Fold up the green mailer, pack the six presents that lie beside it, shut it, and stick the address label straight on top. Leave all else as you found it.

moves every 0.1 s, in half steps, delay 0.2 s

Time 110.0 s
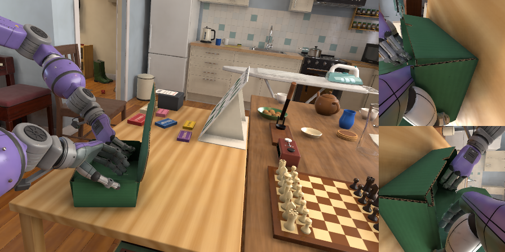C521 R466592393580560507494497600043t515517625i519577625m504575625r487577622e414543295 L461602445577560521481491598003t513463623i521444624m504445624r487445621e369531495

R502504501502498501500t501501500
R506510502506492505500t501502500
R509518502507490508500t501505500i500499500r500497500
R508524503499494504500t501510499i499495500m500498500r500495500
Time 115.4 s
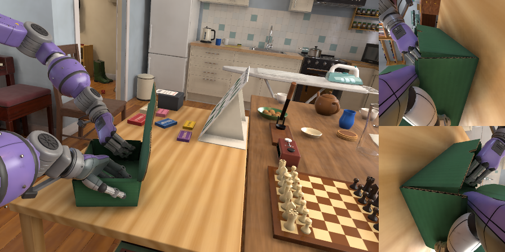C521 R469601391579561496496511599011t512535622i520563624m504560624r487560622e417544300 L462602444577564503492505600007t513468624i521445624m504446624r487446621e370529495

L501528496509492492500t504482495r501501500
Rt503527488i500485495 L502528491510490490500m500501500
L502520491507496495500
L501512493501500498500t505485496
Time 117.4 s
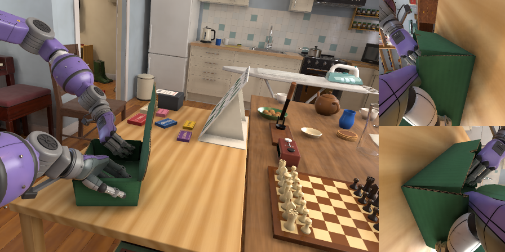C521 R469601391579561496496511599010t511536622i521562624m504560624r487560622e417545300 L462602445577564499500502600009t514469625i521444623m504446624r488447621e374525494

R502502504500498500500t502519492i500489496m501493496 L500520497497506490500t502487497
R503502505506490499500t501507498i500496499m500498499 L501508496495498491500t501496499i500501500
R502500507513482500500t500499500i500501500m500501500 L505496494492492494500t500501500i500499500m500499500r500499500
R501498506517478501500i500502500m500502500r500502500 L505492491488500493500i500498500m500498500r500498500
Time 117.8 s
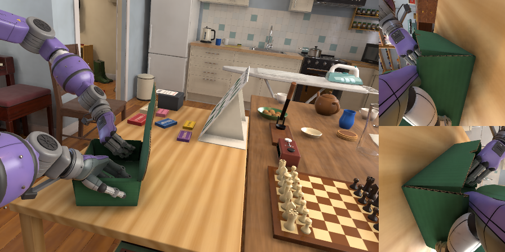C521 R469601391579561498495511599010t511535622i521562624m504559624r487560622e417545300 L462602445577564500499501600009t513469625i521444623m504446624r488447621e374525494

R502498504518478499500t500500499i500502500m500502500r500503500 L502492491485510493500t500501500i500497500m500498500r500498500
R500498503516478500500t500501499i500502500m500503500r500503500 L499498494489512494500t499500499i500498500m500498500r500497500
R496498502514480501500t500501499i500502500m500504500r500504500 Lt499501499i500494500m500493500r500493500
L501506498497504498500t500501499i500489501m500489501r500488500
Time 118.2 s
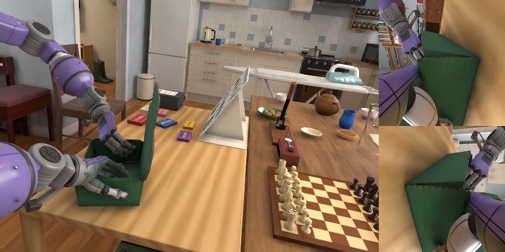C521 R469601392578560516480499598021t511528623i521566625m504562624r487563622e415543296 L462601444578563495499509600018t514475626i521441624m504444625r488445621e372527495

R499504502504494501500t499506498i500501499 L498510499496506499500i500488501
R499508502503494500500t499507498 L499516502497504498500t500498498i500490501m500495500r500493500
R498512499504494498500t499509498 L499520502502498497500t501496499i500498501m500498500
R500518500t504505500m500502501r500499500 L500522500508492496500t501495499
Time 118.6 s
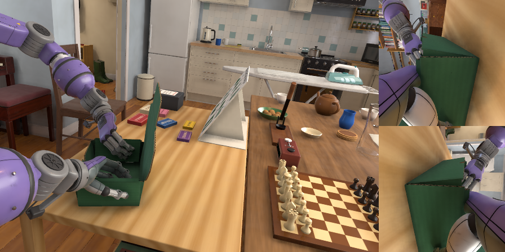C521 R469600393576560525473493596027t511525623i521569625m504565624r487566622e415542295 L462601443578562490503512599033t514479625i521428625m504433625r488433621e372529494

R500522500500500497500t505510499i500496500m500500501r500498500 L501524498511488496500t501498500i500504500
R502526501495504493500t505515497i500493499m501498500 L502526497512484494500t501496500i500502500m500501500r500503500
R500528503491510493500 L504528498513482493500t502491499i500504499m500503499r500504500
R502530504490514490500 L502526501511488493500t502485497i500506498m500504499
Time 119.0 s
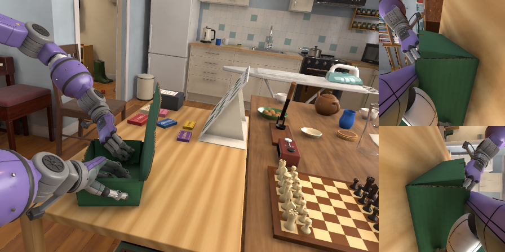C521 R468601393576560525474493596027t511524624i521568624m504566625r487565622e415542295 L462602443578563498497507600033t514478624i521428626m504432625r488431621e372529494

R502530507490514487500t505511498i500499500 Lt503485497i500506498
R502530507494510488500t505508499i500501500m500501500 L503522500502500491500t503485497i500506499m500503499r500502500
Rt505506500i500503501 Lt503487497
Rt505504500i500503501m499502501 Lt503489498i500504500
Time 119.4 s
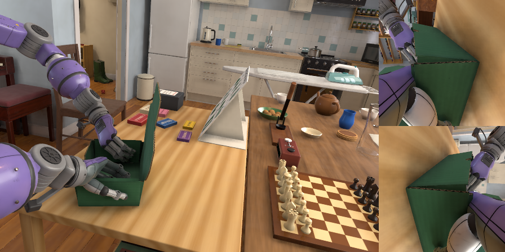C521 R469602393579561513483502599022t510526623i521564624m505564624r487564622e415544297 L462603443577563508489501599026t513474624i521431624m504436624r488435621e372530494

Rt504503500i500503501 Lt503492499i500502500m500500501
Rt504503500i500502501m500502501 Lt503495499i500501500m500499501
Rt503502500i500502500 Lt503496500i500499500m500498501
Rt503502500 Lt503497500
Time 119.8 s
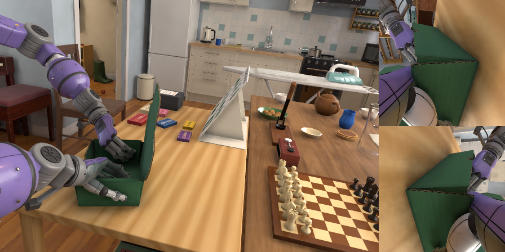C521 R468602393578561512484502599027t512524624i521567625m504566625r487564622e415545298 L462603443577563508489501599025t513474624i521432625m504436625r488437621e371530494

Rt502502500i500501500 Lt503498500i500499500
Li500499500
Rt502504499
Ri500499500 Lt502498500m500499500
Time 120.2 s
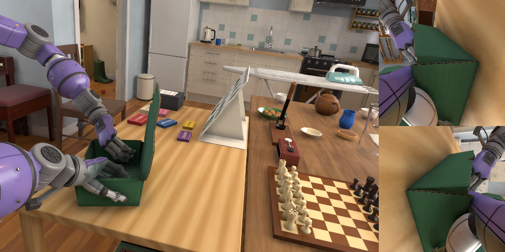C521 R468602393578561512484501599030t513523624i521569625m504567625r487564622e415545298 L462603443577563508489501599028t513476625i521430625m504435625r488437621e371530494

R504522501500500487500
R507514501494492488500t502506499i500498499m500499499 L504512501502498494500
R511504499487478487500t502508498i500497499 L509500502505494497500t501498499
R514500498480470484500t502509499 L512496502505494497500
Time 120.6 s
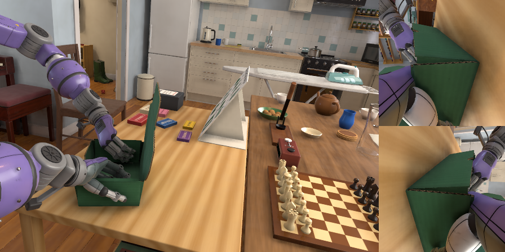C521 R468603393578562512483502599029t514524624i521569625m504567625r487564622e415545298 L462603443577563508489501599030t514476625i521430625m504434625r488437621e371530494

R512500497475468483500t500513498i500497500m500499500 L510496500
R504504498473472486500t498515497i500495500m500498500 Lt500498500i500502500
R501508498474476487500t496513497i500496499 Lt500495500m500501500
R500512500479484488500t494509498i500499500m499500500 Lt499492499i500504500m500502500
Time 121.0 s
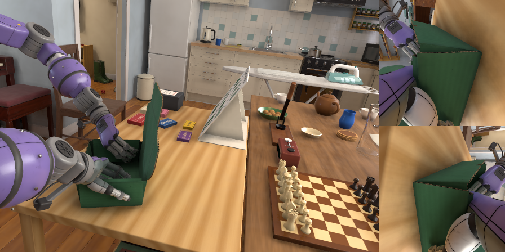C521 R470602393579559517465520591026t518525625i521567625m504565624r487564622e423535299 L464602443577563512486498599029t515476624i521429625m504434625r488437621e372529494

R501518498484494488500t493506498i500501500m500502500 Li500503499
R500520500492500488500t493504498i500502500 L503502500500500500500i500504499m500502499r500501500
R500520500496504489500t496503499 Lt499494499i500502500
R500518500499504489500t497502500m500501501 Lt498496499i500501500
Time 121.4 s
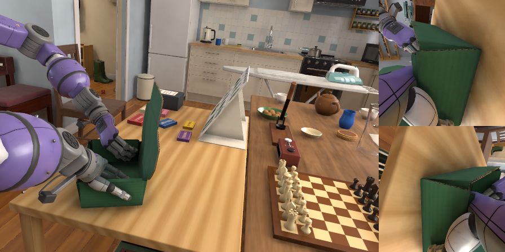C521 R470602393581558513461535585026t519525624i521567625m504566624r487564622e428528304 L464602444577562513485498599026t516474624i521432625m504436625r488437621e371530494

Rt498505499i500499500 Lt498497499i500499500m500499500
Rt498510498i500497500m500499500 Lm500499501
Lt499498500i500499500
Rt498508498
